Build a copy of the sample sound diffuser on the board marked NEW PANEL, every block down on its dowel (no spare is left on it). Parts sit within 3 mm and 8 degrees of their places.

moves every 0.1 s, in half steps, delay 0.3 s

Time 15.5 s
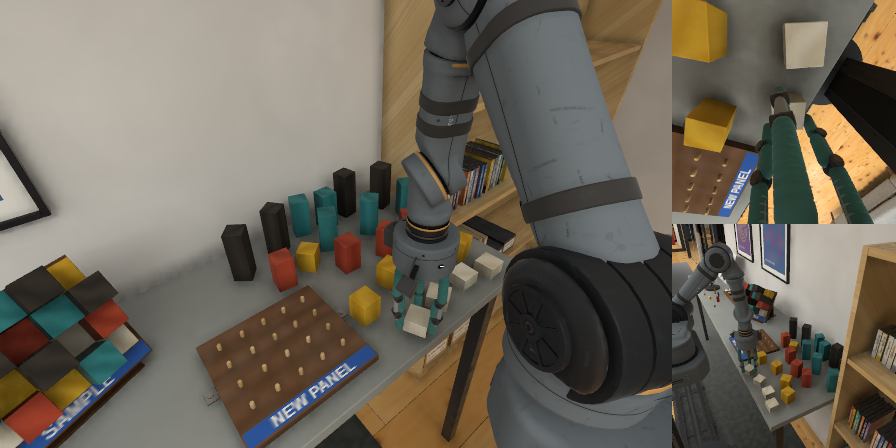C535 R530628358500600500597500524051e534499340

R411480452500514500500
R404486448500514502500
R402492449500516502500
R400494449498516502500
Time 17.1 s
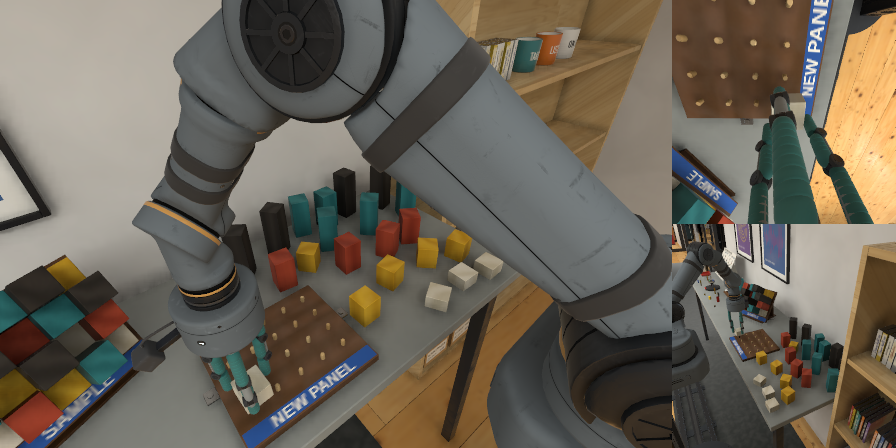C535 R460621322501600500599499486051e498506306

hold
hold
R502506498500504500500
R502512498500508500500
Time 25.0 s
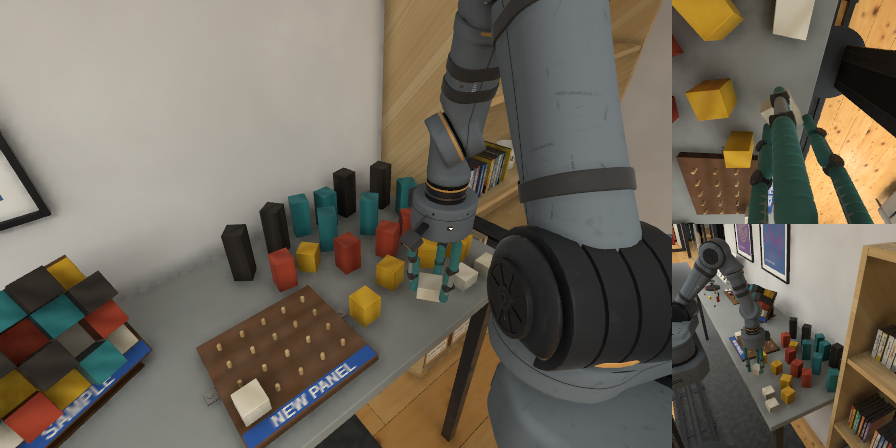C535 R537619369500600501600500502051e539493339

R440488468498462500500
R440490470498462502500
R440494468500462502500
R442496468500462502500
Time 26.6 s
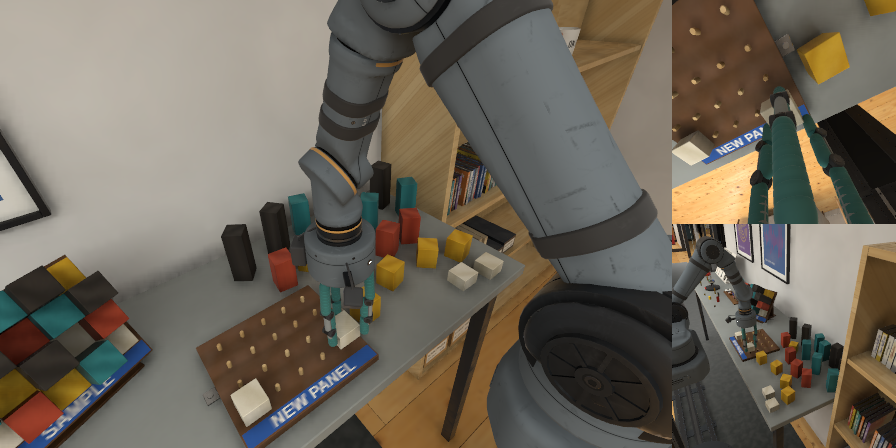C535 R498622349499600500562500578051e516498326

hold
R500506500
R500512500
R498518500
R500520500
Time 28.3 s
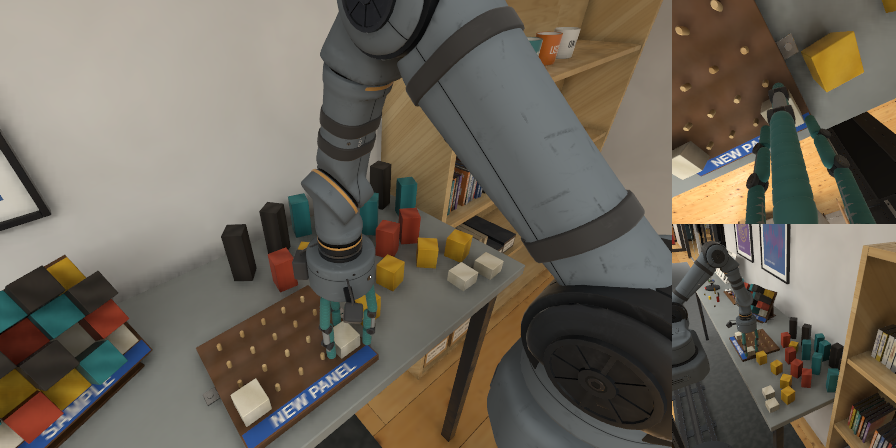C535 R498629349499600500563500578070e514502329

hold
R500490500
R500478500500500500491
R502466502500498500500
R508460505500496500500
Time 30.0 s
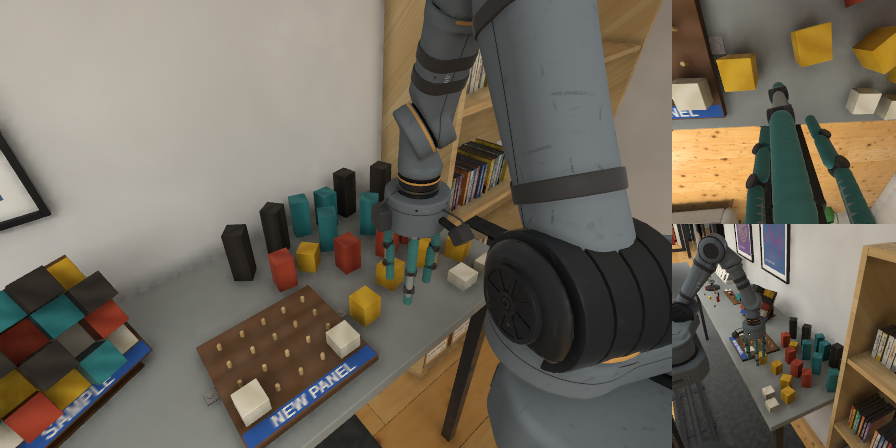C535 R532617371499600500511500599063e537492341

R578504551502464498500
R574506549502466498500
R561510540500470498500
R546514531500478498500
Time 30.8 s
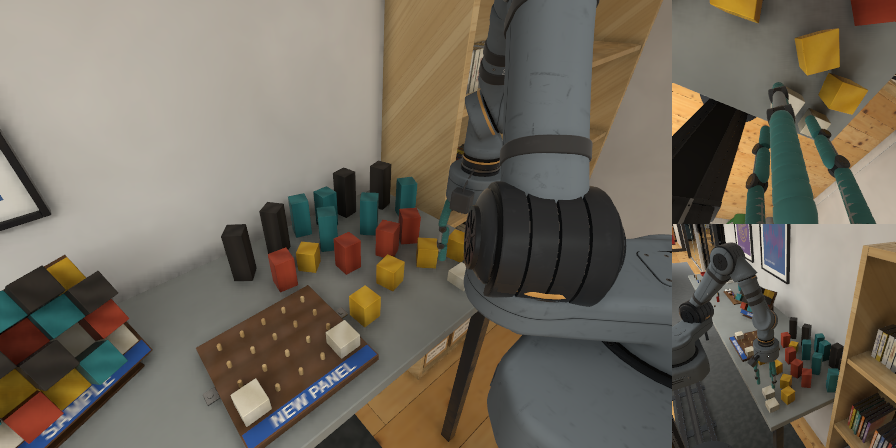C535 R561621389499600500466500594063e554497359

R500500500
hold
R500504500
R498516500e500514502
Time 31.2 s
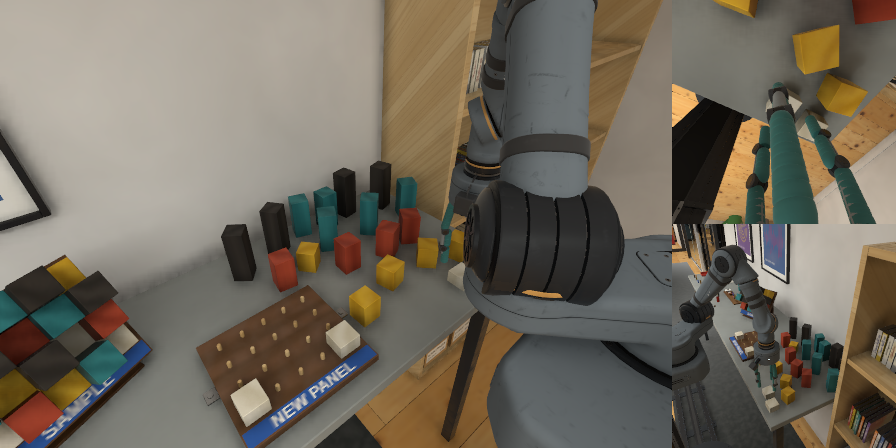C535 R561622389500600500465500594063e554498360

R498530500
R500534500
R500532500
R500528500
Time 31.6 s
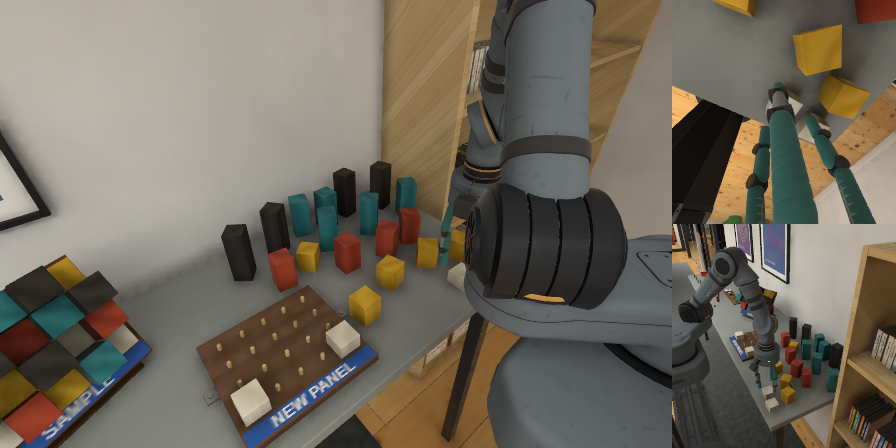C535 R561626389500600500466500594063e554500361

R500522500
R500510500
hold
R500500500
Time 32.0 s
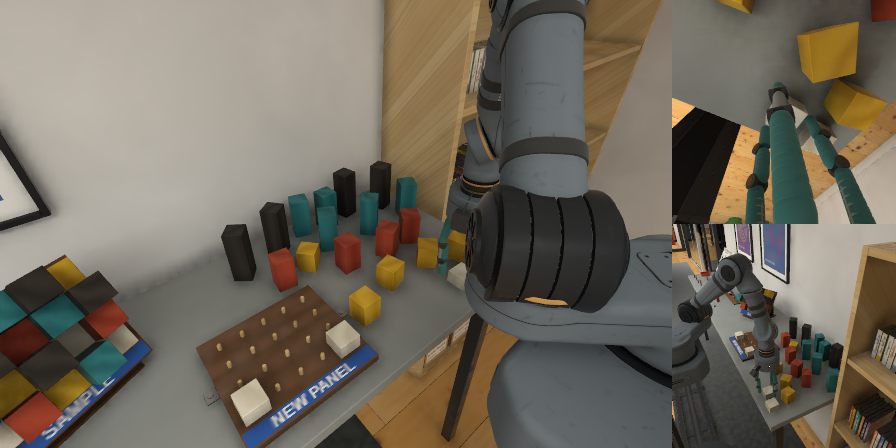C535 R561632389500600500466500594063e555505365

R500500500500500500469
hold
hold
hold
hold
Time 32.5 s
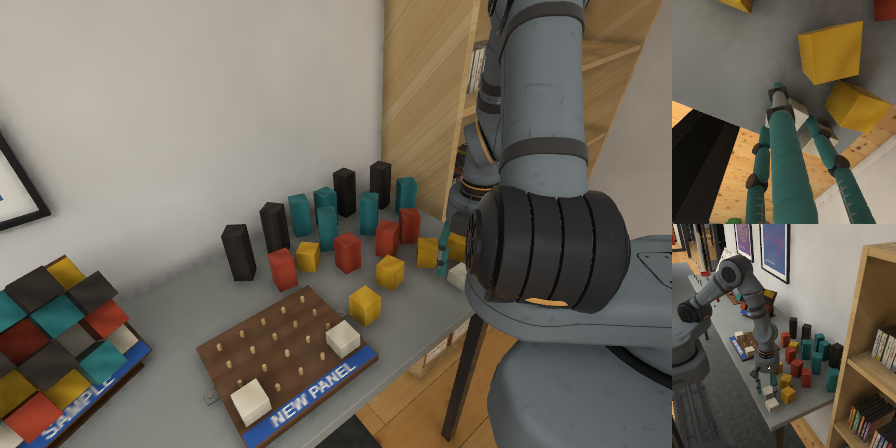C535 R561632389500600500466500594060e555505365

hold
hold
hold
hold
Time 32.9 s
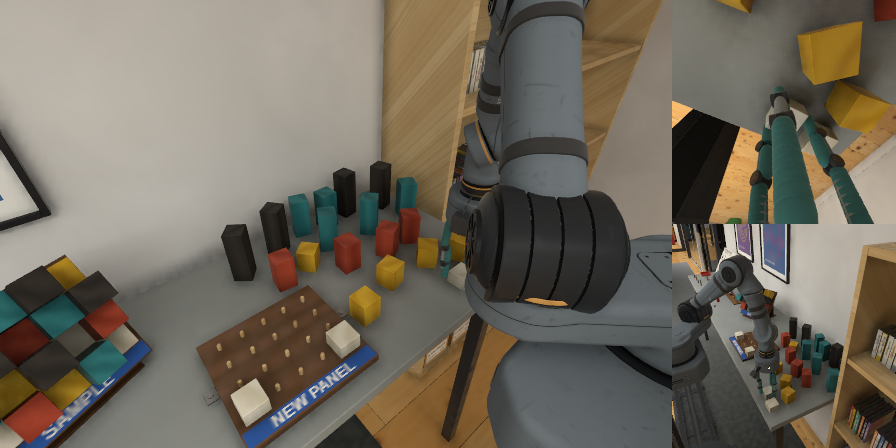C535 R561632389500600500466500594051e555505365

hold
R498490500
R496476498
R485462491
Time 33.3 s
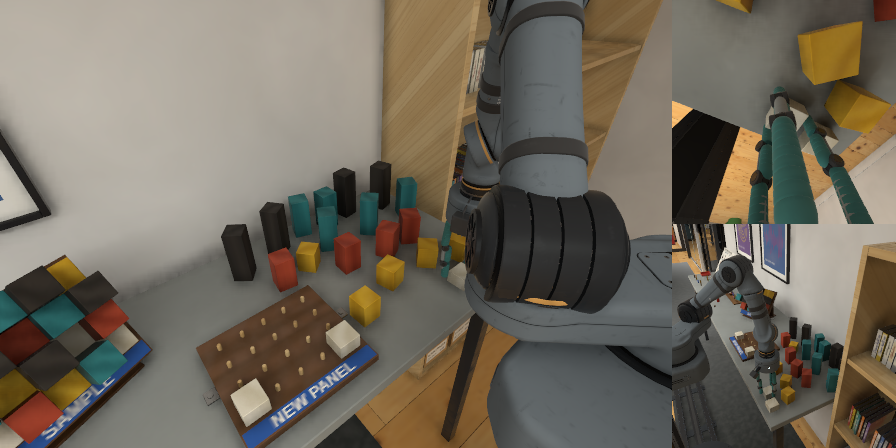C535 R561632389500600500466500594051e555505365

R469454484
R446454474
R427458465
R413466458500498500500
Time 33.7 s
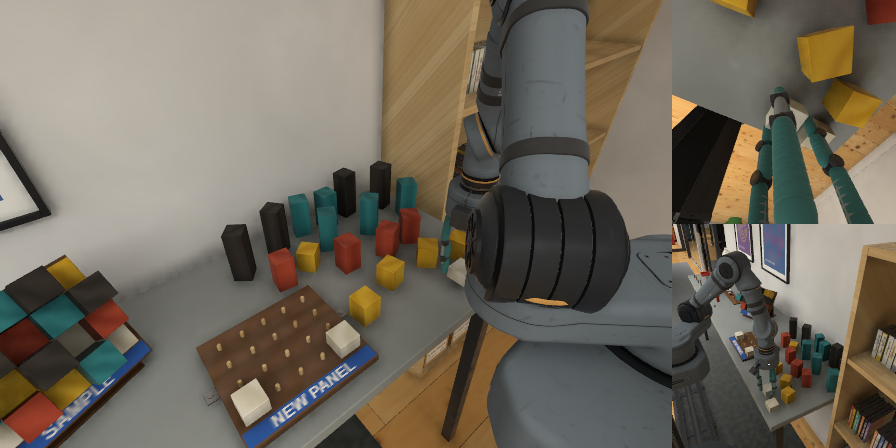C535 R559626388500600501466499594051e552499359

R405474454
R403482453
R402488451
R400490451498498502500
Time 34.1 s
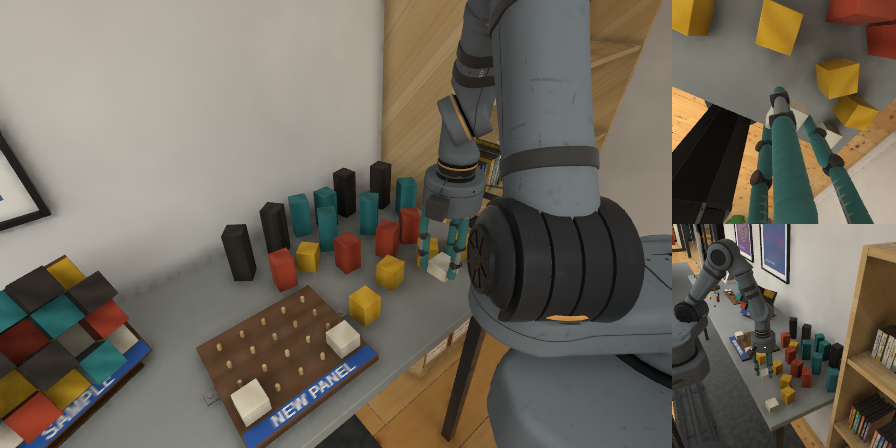C535 R542617380500600501465499594051e540493347

R399492453
R399492453
R399492453e455508455
R401492453
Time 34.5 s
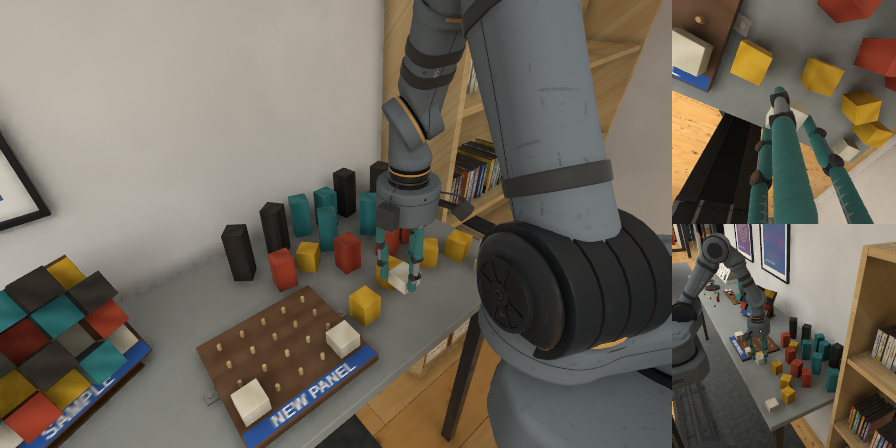C535 R520615370501600501464500593051e529492338

R403492453500498502500
R405496456
R413502460
R434514468
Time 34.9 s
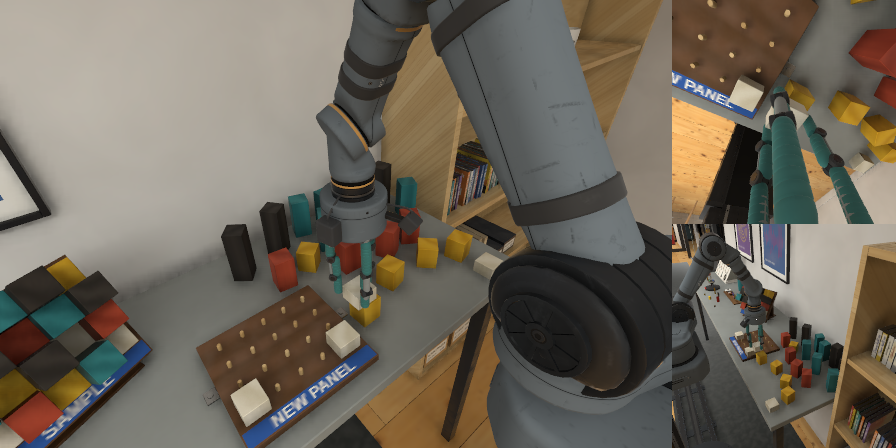C535 R498613360501600500464500593051e518494328

R456524479
R477526490
R490522497
hold
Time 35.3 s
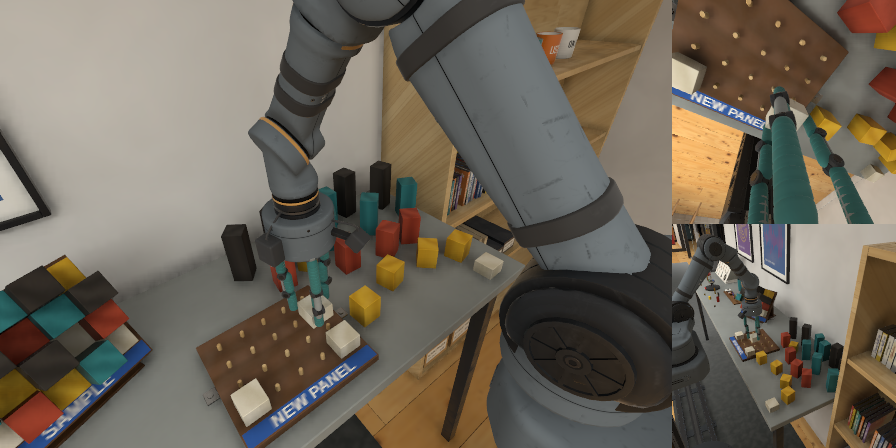C535 R482614352501600500464500593051e509498325

hold
hold
hold
R500508500500504500500
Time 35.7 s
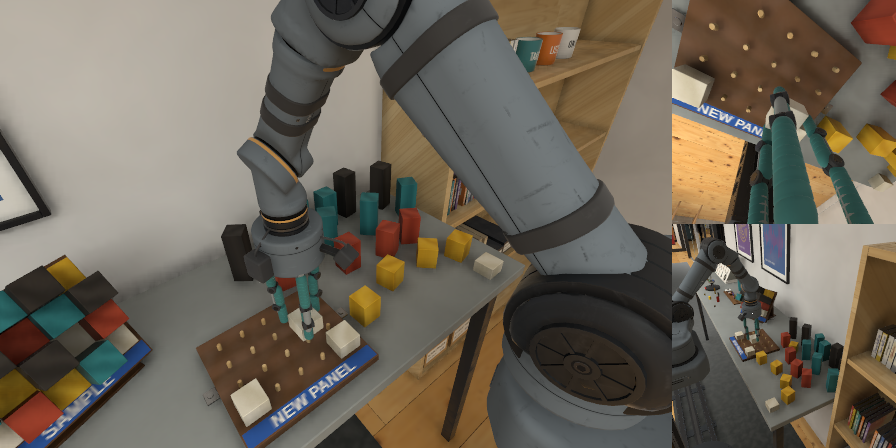C535 R480618351500600500464500593051e508499326

R498516500498508500500
R498520500
R500518500500502500500
R502518500
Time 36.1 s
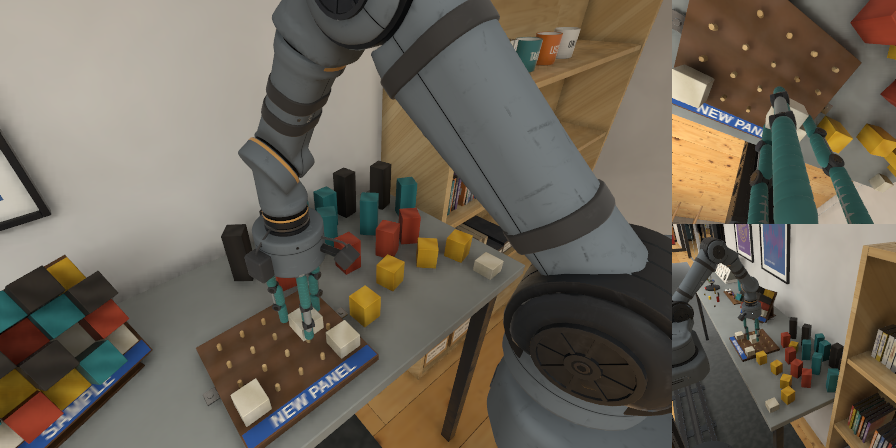C535 R480619351500600500465500594051e507500326

R502518500
R500520500
R500522500
R500520500
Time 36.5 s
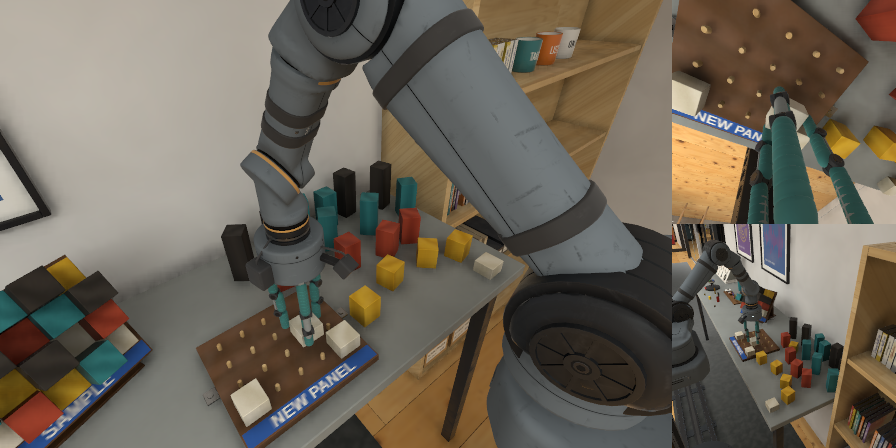C535 R480623351500600500467500594051e505503328

R502518500
R502512500
hold
hold
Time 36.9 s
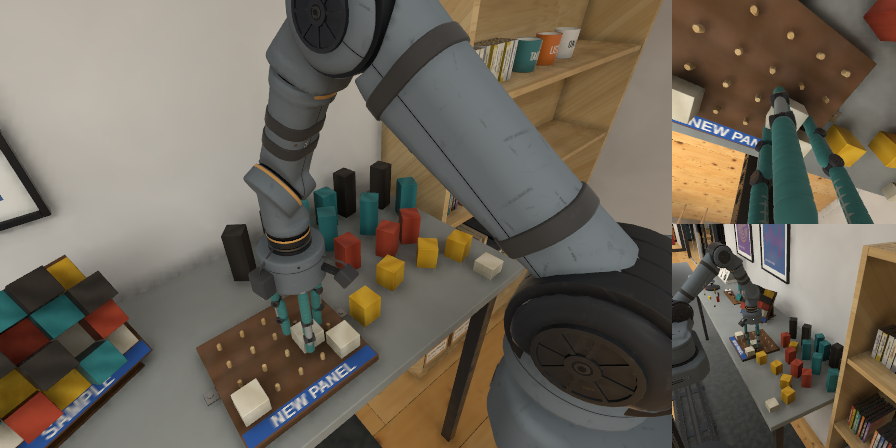C535 R480628351500600500467500594051e504506329

R500504500500500500521
hold
hold
hold
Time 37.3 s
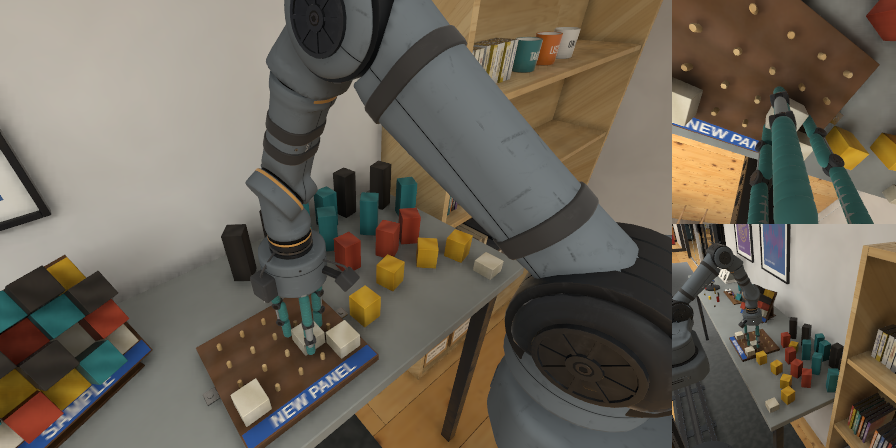C535 R480628351500600500467500594052e504506330

hold
hold
hold
hold
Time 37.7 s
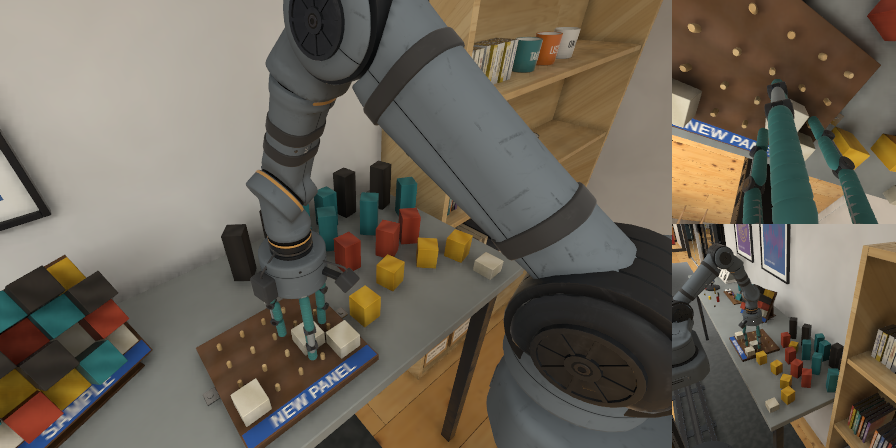C535 R480629351500600500467500594072e504506330

R500490500
R502478500
R504468502
R508462505e521482487
R523462512
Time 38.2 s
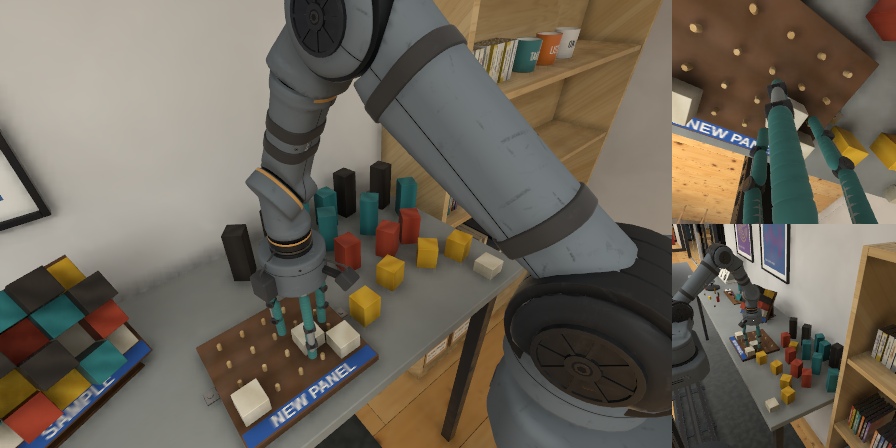C535 R480627351500600500467500594072e505504329

R544468521500498498500
R566476534
R583482542
R595490546500498500500
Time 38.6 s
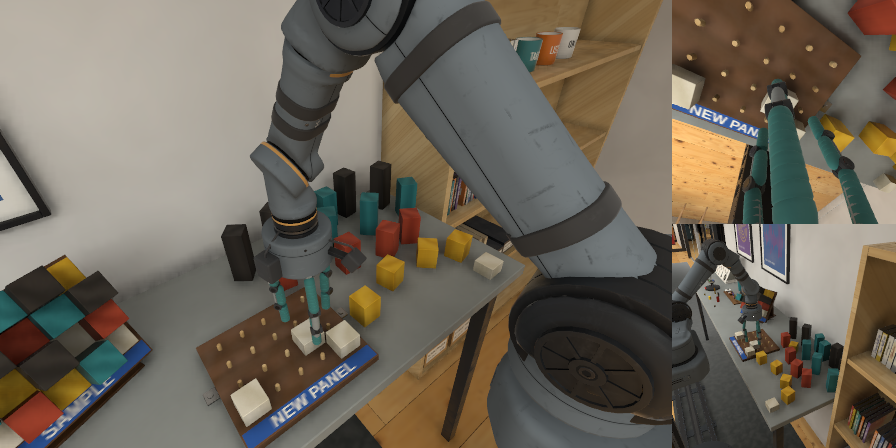C535 R485619354500600500466500594072e511499327

R599496547
R599500547500498498500
R597502547
R600504549500498498500
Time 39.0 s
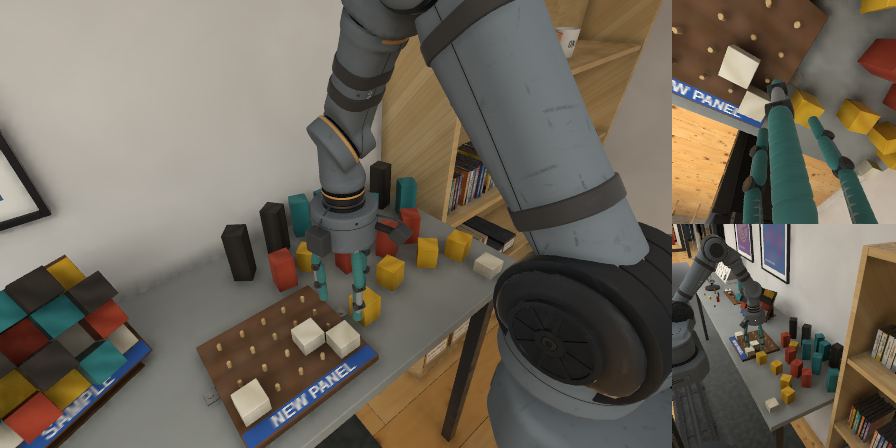C535 R505616363499600500465499594072e522494334

R600504549
R600504549e551504537
R600504549500498498500
R599504547
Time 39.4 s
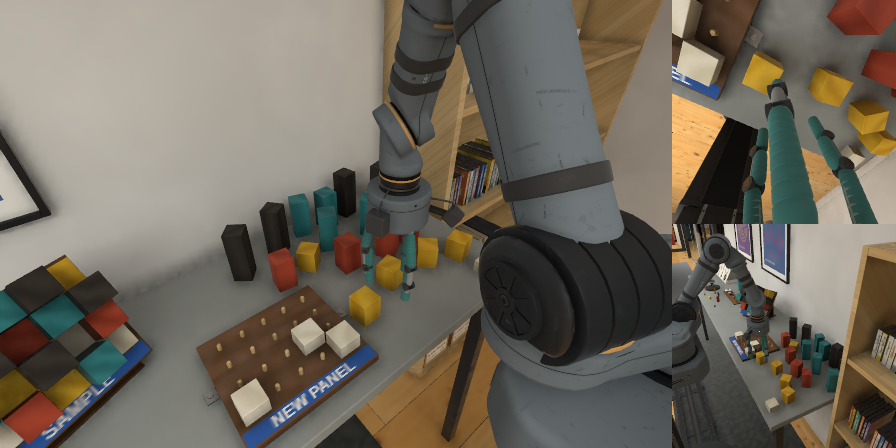C535 R527617373499600500464500593072e534493343

R597504547
R600504549502498498500
R599502547
R595502546
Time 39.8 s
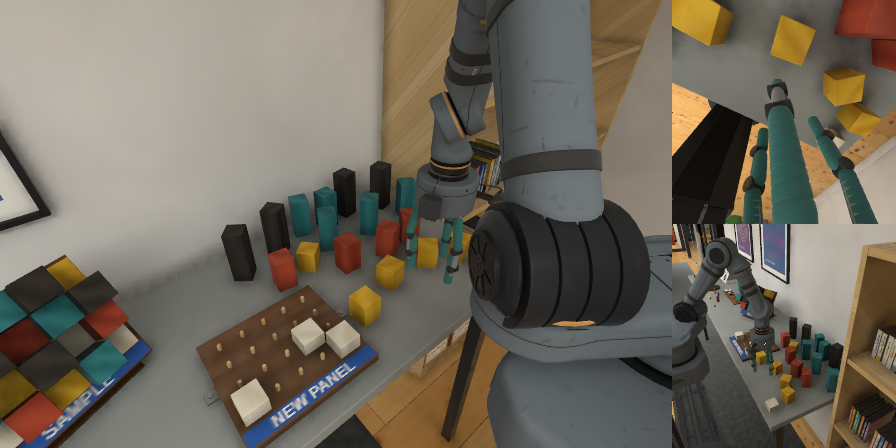C535 R549618383499600500463500593072e546494352

R589504542
R573510535500498498500
R554514526
R529516516
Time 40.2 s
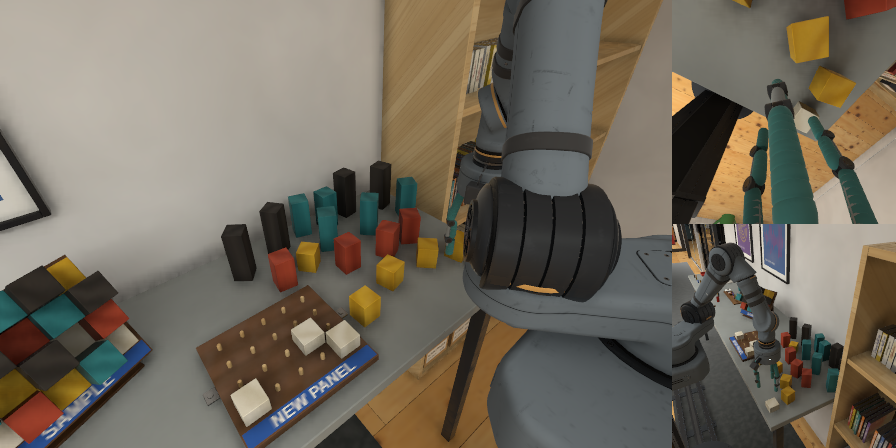C535 R569618393499600500462499592072e559496361

R513516507
R504510502
hold
hold
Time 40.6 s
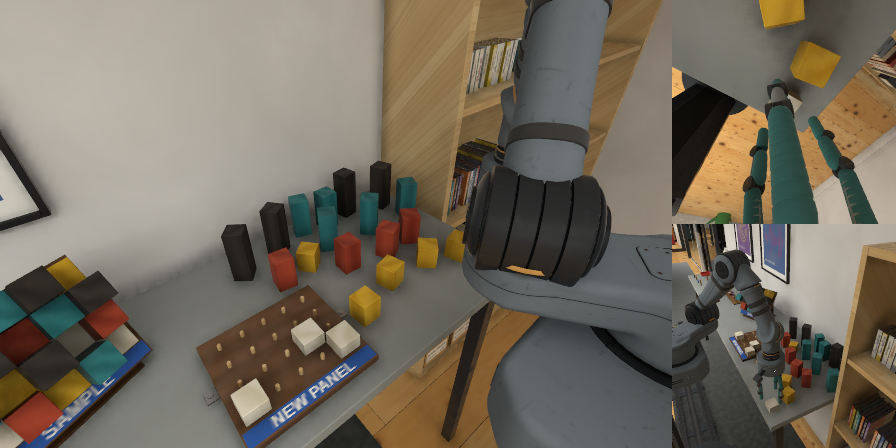C535 R577622397500600500461500592072e564500366

hold
R498516500
R498532500
R498536500e505526512
R500532500
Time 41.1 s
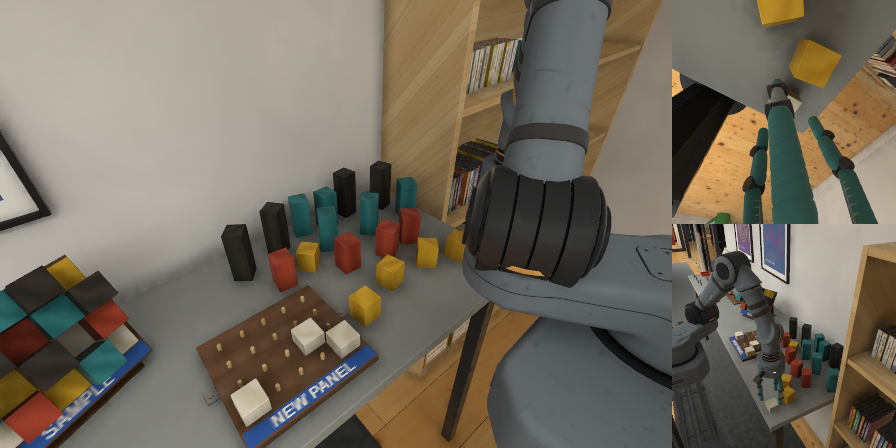C535 R578622397500600500461500592072e564501367

R500526498
R500522500
hold
hold
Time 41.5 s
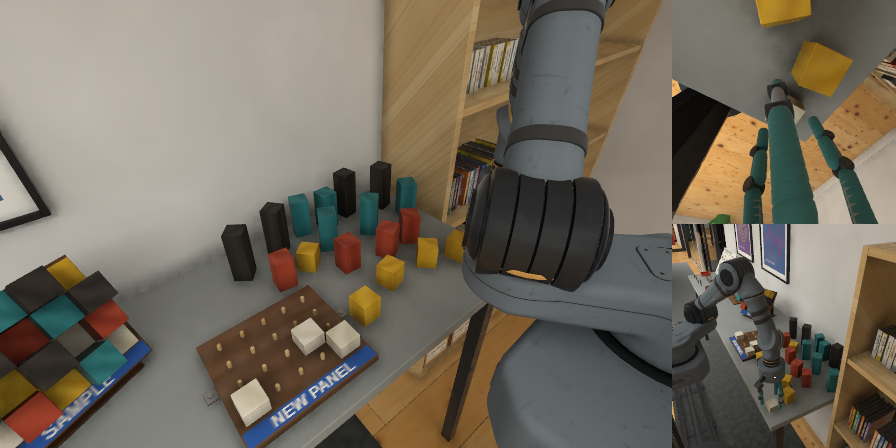C535 R577630397500600500461500592072e566506370

R500500500
R500500498500498500460
R500500500
hold
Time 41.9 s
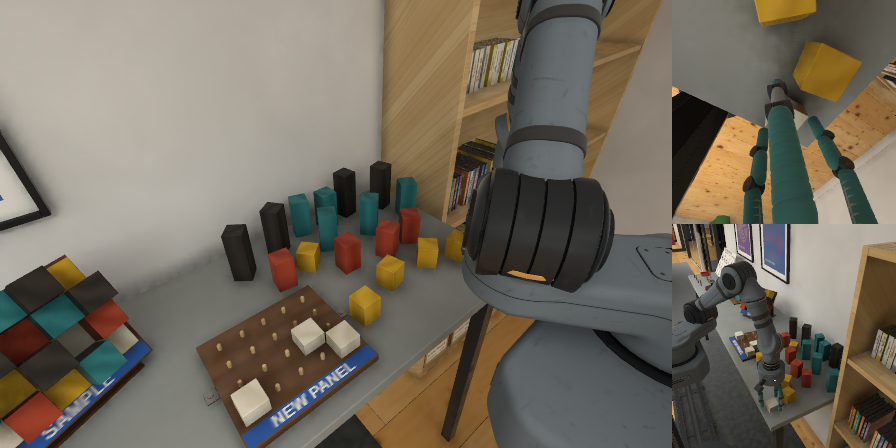C535 R577632397500600500461500592072e566507371

hold
hold
hold
hold
